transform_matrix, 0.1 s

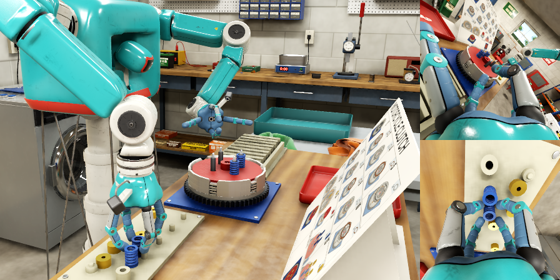R 374 -520 885, -1 0 -100, -79 61 1, 33, tips 0 -23 123, 23 0 123, 0 23 123, -23 0 123. L 388 -44 979, 52 -85 1, 0 2 100, 12, tips 0 13 123, 96 0 109, 0 -13 123, -93 0 111. Base. Camera 657 -1074 1242, -26 92 -28, 96 28 2
right matrix: -0.614 -0.789 -0.011 0.374 -0.790 0.614 -0.003 -0.520 0.009 0.006 -1.000 0.885; gripper: 0.033; thumb: 0.000 -0.023 0.123; index: 0.023 0.000 0.123; middle: 0.000 0.023 0.123; ring: -0.023 0.000 0.123
left matrix: 0.852 0.005 0.523 0.388 0.523 0.016 -0.852 -0.044 -0.012 1.000 0.011 0.979; gripper: 0.012; thumb: 0.000 0.013 0.123; index: 0.096 0.000 0.109; middle: 0.000 -0.013 0.123; ring: -0.093 0.000 0.111
base: 0.000 0.000 0.000

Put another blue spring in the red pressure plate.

right matrix: -0.614 -0.790 -0.010 0.374 -0.790 0.614 -0.003 -0.520 0.009 0.006 -1.000 0.885; gripper: 0.023; thumb: 0.000 -0.018 0.123; index: 0.018 0.000 0.123; middle: 0.000 0.018 0.123; ring: -0.018 0.000 0.123
left thumb: 0.000 0.012 0.123; ring: -0.096 0.000 0.108
